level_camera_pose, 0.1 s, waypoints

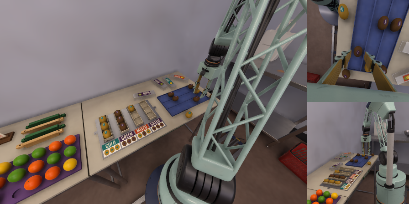R 367 539 623, -1 100 0, -51 0 86, 57. Base. Head -30 46. Camera 1493, 0 72 69, 100 0 0
R592635406499600500449500586057 B500500500 E500500

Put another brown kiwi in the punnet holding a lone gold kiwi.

R592635406500600500448500586057 E502500
